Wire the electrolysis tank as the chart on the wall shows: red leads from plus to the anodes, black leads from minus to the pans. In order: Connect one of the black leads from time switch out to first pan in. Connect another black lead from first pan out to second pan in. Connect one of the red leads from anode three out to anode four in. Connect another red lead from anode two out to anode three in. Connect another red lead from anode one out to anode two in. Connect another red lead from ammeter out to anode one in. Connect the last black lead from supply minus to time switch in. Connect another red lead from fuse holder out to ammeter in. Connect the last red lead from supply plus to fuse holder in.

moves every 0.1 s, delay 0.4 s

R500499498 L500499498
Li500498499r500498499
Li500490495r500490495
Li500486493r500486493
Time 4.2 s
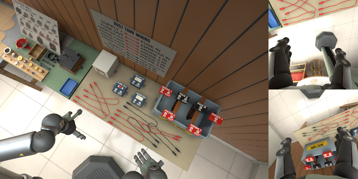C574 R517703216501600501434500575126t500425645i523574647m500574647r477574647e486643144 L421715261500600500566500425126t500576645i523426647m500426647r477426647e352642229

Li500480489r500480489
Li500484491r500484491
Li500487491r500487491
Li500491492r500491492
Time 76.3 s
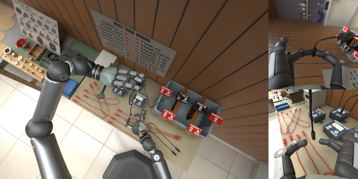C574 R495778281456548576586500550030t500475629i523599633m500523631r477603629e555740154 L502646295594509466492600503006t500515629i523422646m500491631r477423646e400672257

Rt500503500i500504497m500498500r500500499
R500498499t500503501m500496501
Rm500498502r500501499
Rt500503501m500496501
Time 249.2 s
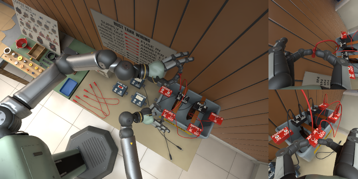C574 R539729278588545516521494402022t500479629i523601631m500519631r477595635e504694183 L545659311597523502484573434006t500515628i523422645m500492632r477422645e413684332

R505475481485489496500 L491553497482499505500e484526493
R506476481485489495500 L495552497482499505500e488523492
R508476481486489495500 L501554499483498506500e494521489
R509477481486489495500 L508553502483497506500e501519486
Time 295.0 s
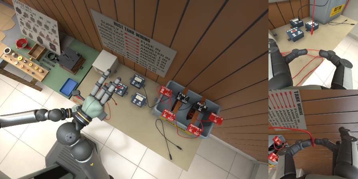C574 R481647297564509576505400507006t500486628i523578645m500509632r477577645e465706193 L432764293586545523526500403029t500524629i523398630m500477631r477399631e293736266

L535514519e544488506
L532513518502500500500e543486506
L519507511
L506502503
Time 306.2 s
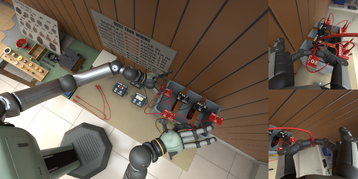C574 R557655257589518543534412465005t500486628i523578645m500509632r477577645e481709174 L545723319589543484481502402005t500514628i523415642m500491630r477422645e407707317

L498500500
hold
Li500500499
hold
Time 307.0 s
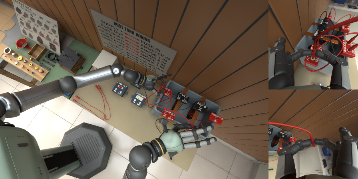C574 R557655257589518543534412465005t500486628i523578645m500509632r477577645e481709174 L545731319589542483481500402005t500513628i523418643m500491630r477423645e407709316

L499505499
hold
hold
L497506500499500498500
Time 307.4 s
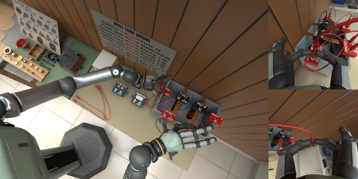C574 R557655257589518543534412465005t500486628i523578645m500509632r477577645e481709174 L545732319590540484481503402005t500513628i523421644m500491630r477423645e406711316

L497509500498500497500
L496511500498500498500
L497512500
L497515500
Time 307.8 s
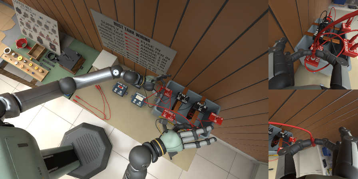C574 R557655257589518543534412465005t500486628i523578645m500509632r477577645e481709174 L545733319591538484481503402005t500513628i523422645m500491630r477423645e405711315

L497517500
hold
L497513500t500482488
hold
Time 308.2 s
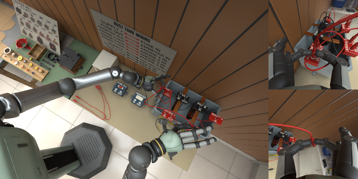C574 R556655257589517543534412465005t500486628i523578645m500509632r477577645e481709174 L545735320592536483481502402005t500513628i523422645m500491630r477423645e405712315

hold
L498506500
L499500499t500486491m500523484
L499499499t500495498m500509496
Lt500501500m500501500
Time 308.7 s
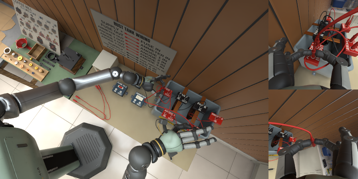C574 R556655257589517543534412465005t500486628i523578645m500509632r477577645e481709174 L545735320592535483481502402005t500513628i523422645m500490630r477423645e405712315

Lm500499500
Lt500501500
Lm500500499
Lt500503500i500498499m500498500r500498499
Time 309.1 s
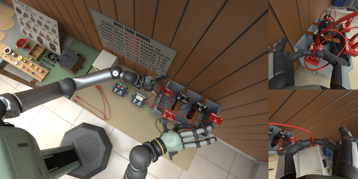C574 R557655258589518543534412466005t500486628i523578645m500509632r477577645e481709174 L545735320591537483481501402006t500514629i523422645m500490631r477423645e405712315

Lt500507501i500491496m500492500r500491495
Lt500509501i500487493m500490500r500486492
Lt500506500i500483490m500493500r500482489
Lt500502500i500485490m500498500r500485491
Lt500499500i500489492r500491494
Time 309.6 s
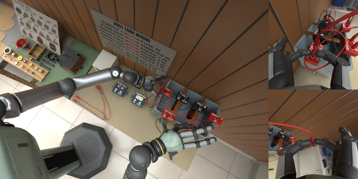C574 R557655258589518543534412465005t500486628i523578645m500509632r477577645e481709174 L545735320591537483481501402011t500516628i523421644m500488631r477422645e405712315

Li500493494r500493495
hold
Lr500496497
Li500498499
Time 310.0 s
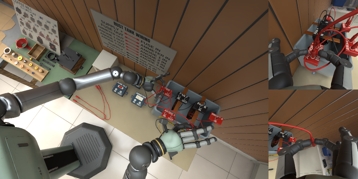C574 R557655257589518543534412465005t500486628i523578645m500509632r477577645e481709174 L545735319591537483481501402024t500522629i523403634m500480631r477403634e405712315

hold
hold
hold
R493508502 L493497501
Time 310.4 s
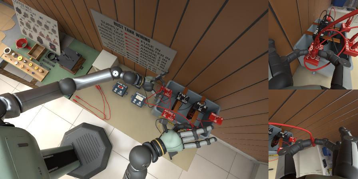C574 R557655257589518543534412465005t500486628i523578645m500509632r477577645e481709174 L545735319591537483481501402022t500521629i523397629m500481630r477398630e405712315

R486519506 L486495502
R479530509 L480492503
R474538511500500501500 L478487504
R473542512502499502500e509482471 L477483504504500499500
R473544512503499503500e511478477 L477480504509501499500
R474543511506500505500t500507496m500488493e508485490 L480483503514502499500e483499515
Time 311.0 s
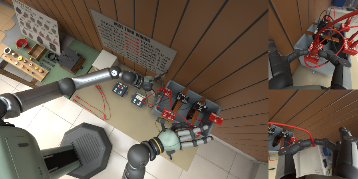C574 R553661259589517543534412465005t500486628i523578645m500509632r477577645e482708166 L541734320591537483481501402022t500521629i523398629m500481630r477398630e400715316

R472545513509500508500t500508495m500486491e504495502 L483488503517502498500
R472544514511500509500t500507496m500488493 L484492503518502498500
R474541514511500508500t500508495m500487491 L484493502518503499500
R474542513511500509500t500507496i500499500m500488493 L484493502519503499500
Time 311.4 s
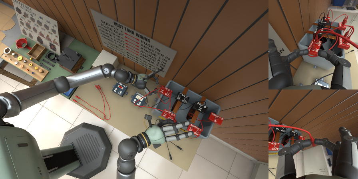C574 R542679264588518544536415462005t500486628i523578645m500509632r477577645e487700156 L532726322592537486481510402022t500521629i523398629m500481630r477398630e391717321

R474543513510500509500t500506496m500490494r500499500e492516516 L483494502518502499500
R474543514510501509500e489519516 L483495502518502500500
R476542513510501509500e486522515 L483495502518503500500
R476544514510501510500i500501500r500501500e482526513 L483495503519503500500
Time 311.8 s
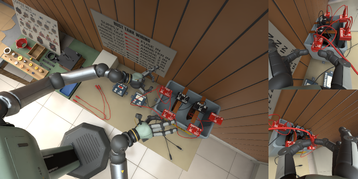C574 R532697270586522547546427450005t500486628i523578645m500509632r477577645e486702160 L525723323592539493478537410022t500521629i523398629m500481630r477398630e384717326

R477543515511501509500e481526512 L483497503519502501500
R477542515511501509500e480524511 L484497502518502502500
R478543515510501509500e479523509 L483498502518503502500
R480542516510501509500e479521509 L483497502518503502500
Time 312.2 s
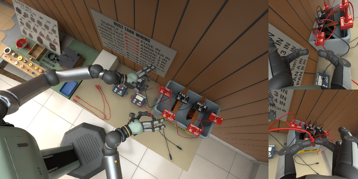C574 R521717276582526550555443439005t500486628i523577645m500509632r477576645e481711166 L518721324592539501475560424022t500521629i523398629m500481630r477398630e377715331

R481544517510501510500e478521510 L483498502518503502500
R483543518510501510500e478519510 L483498502518503502500
R486543519509501510500e478517512 L483499502518502503500
R490543521509501510500t500507495m500487492e478515514 L483499502518502504500
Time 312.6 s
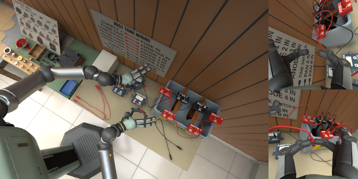C574 R512736283579530553561461431005t500486628i523578645m500509632r477578645e472721171 L511720326591540509471578444022t500521629i523398629m500481630r477398630e371713336

R495542523510501510500t500509495m500486491e479513517 L484499502517503504500
R502541526510501511500t500510494m500484489e481509522 L487499502514502503500
R509536527509501510500t500511493m500482488e484505525 L491499501510501502500
R514527523507501508500t500512492m500480486e490501524 L495499499
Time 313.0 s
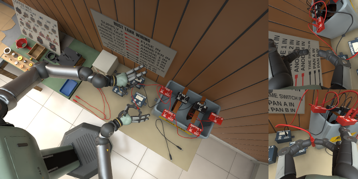C574 R506755292576533556563481425005t500486628i523578645m500509632r477578645e462728177 L504720327590541517466588468022t500521629i523398629m500481630r477398630e366709339

R514516516505501506500
R510505508
R503500501
Rt500510493m500482488
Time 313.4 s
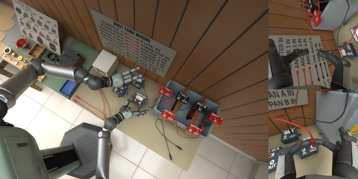C574 R507773304572536559563501422005t500486628i523578645m500509632r477578645e454731186 L499720328588541522461591486022t500521629i523398629m500481630r477398630e363707342

Rt500507496i500499500m500488493r500499500
Rt500505497m500490494
hold
Rr500501500 L500499499
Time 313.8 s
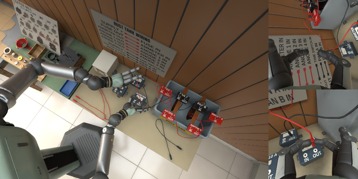C574 R510776307571537559562506422005t500486628i523578645m500509632r477578645e454731189 L499720328588541522461591486022t500521629i523398629m500481630r477398630e363707342

R501498498i500501500 L501499498
hold
hold
hold
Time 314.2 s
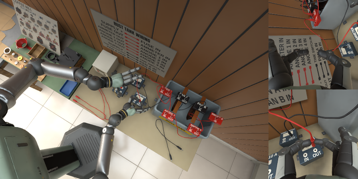C574 R510776307571537559562506422005t500486628i523577646m500509632r477576646e454731189 L499720328588541522461591486022t500521629i523398629m500481630r477398630e363707342

R499507499502500500500
R498515499503500500500t500508495i500501499m500487491r500501499
R498515499502500499500i500500499m500486491r500500499
R499509499t500510494m500484490
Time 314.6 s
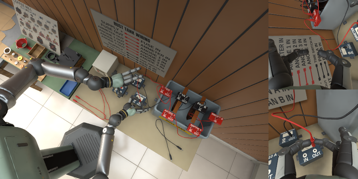C574 R511776307571537559562506422005t500486628i523578645m500509632r477578646e454731189 L499720328588541522461591486022t500521629i523398629m500481630r477398630e363707341

R499504499
hold
hold
hold
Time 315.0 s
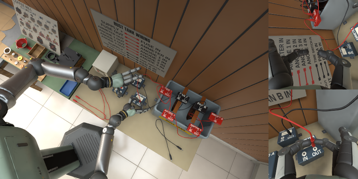C574 R511781307572535560562507422005t500486628i523578645m500509632r477578645e451732191 L499720328588541522461591486022t500521629i523398629m500481630r477398630e363707341

R500500498499500499500
R500501498499500498500
R500504498
R500506499
hold
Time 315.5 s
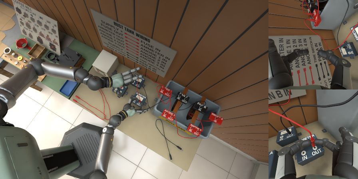C574 R510782307572535560562507422005t500486628i523578645m500509632r477578645e451732191 L499720328588541522461591486022t500521629i523398629m500481630r477398630e363707341

R499503498t500512493m500481488
Rt500513491m500479485
Rt500515490m500476482
Rt500517488m500472478
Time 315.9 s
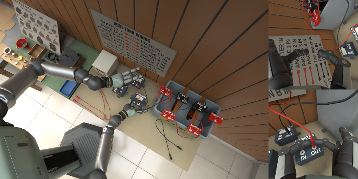C574 R511783307572534560562505422005t500486628i523578645m500509632r477578645e450732192 L499720328588541522461591486022t500521629i523398629m500481630r477398630e363707341

R499503497501500499500t500519486m500470475
R499505497502500497500
R499506496502500497500
R498508496
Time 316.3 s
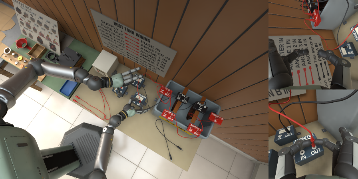C574 R511784307572534560562505422005t500486628i523578645m500509632r477578645e450732192 L499720328588541522461591486022t500521629i523398629m500481630r477398630e363707341

R499510495
R499512495e500499503
R499511495499500501500
hold
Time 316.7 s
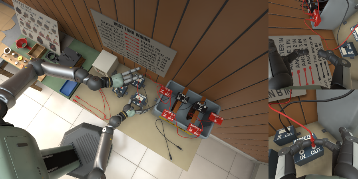C574 R510785306573530561563506422005t500486628i523578645m500509632r477578645e448732193 L499720328588541522461591486022t500521629i523398629m500481630r477398630e363707341

hold
R500503497
R500499499t500515490m500476482
Rt500505497m500491495
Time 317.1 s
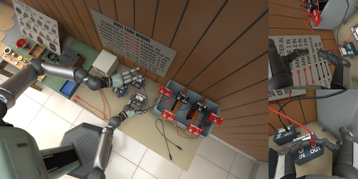C574 R510786306573530561563506422005t500486628i523578645m500509632r477578645e449732194 L499720328588541522461591486022t500521629i523398629m500481630r477398630e363707341

Rt500499500m500499500
Rm500501500
Rt500499500
R500499499t500499500m500501500
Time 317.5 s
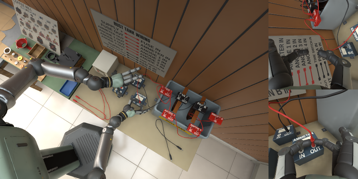C574 R510786306573531561563506422005t500486628i523578645m500509632r477578645e449732194 L499720328588541522461591486022t500521629i523398629m500481630r477398630e363707341

Rt500497500i500503499m500504500r500503499
Rt500493500i500510495m500509499r500510495
Rt500489501i500514493m500511498r500514493
Rt500494500i500514492m500507498r500514492
Rt500498500i500513492m500503499r500513492
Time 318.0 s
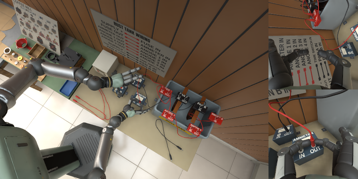C574 R510786306573531561563506422008t500485628i523578645m500510632r477578645e449732193 L499720328588541522461591486022t500521629i523398629m500481630r477398630e363707341

Rt500502500i500511491r500511491
Ri500508493m500499500r500509493
Ri500504496
Ri500502498
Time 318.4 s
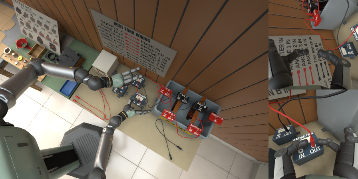C574 R511786306573531561562506422025t500477629i523592638m500520630r477592638e449732194 L499720328588541522461591486022t500521629i523398629m500481630r477398630e363707341

Ri500505496
hold
R499498498
R495497495
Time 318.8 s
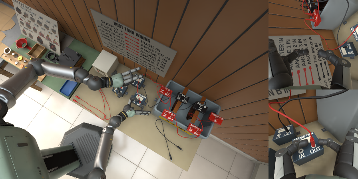C574 R511786306573531561563506422023t500479629i523598633m500519630r477601631e449732194 L499720328588541522461591486022t500521629i523398629m500481630r477398630e363707341

R490496491
R486493487
R483488485499500500500
R485483486496499498500
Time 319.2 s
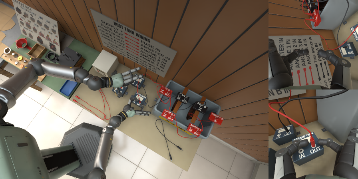C574 R510785306573531561563506422022t500479629i523601631m500519630r477602630e449732192 L499720328588541522461591486022t500521629i523398629m500481630r477398630e363707341

R487480488492498496500e512497484
R491484492488496495500
R495489495484495494500
R496493497483494493500
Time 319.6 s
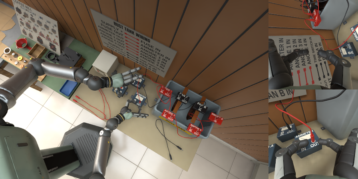C574 R504782301573532561563504422022t500479629i523602630m500519630r477602630e450734184 L499720328588541522461591486022t500521629i523398629m500481630r477398630e363707341

R496494497484494493500
R497493496484494494500e514491500
R496493496484494494500e515490500
R497492497484493494500e514490500
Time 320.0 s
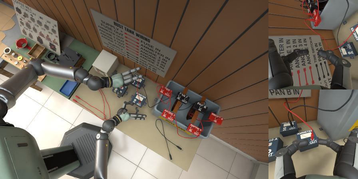C574 R501776298572538558567484428022t500479629i523602630m500519630r477602630e455732181 L499720328588541522461591486022t500521629i523398629m500481630r477398630e363707341

R497493497483493495500e513491500
R497493497484493495500e512491500
R497493497485493495500e511491500
R497494497487493496500
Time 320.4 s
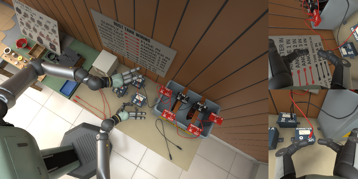C574 R499774297570545555571461441022t500479629i523602630m500519630r477602630e461728181 L499720328588541522461591486022t500521629i523398629m500481630r477398630e363707341

R498496498491495497500
R499498498
R499498499499499500500
hold
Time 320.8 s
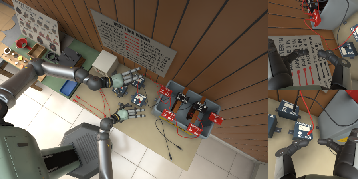C574 R498771296568552552573444460022t500479629i523602630m500519630r477602630e466724181 L499720328588541522461591486022t500521629i523398629m500481630r477398630e363707341

R499499499500500500500
hold
hold
B500500501
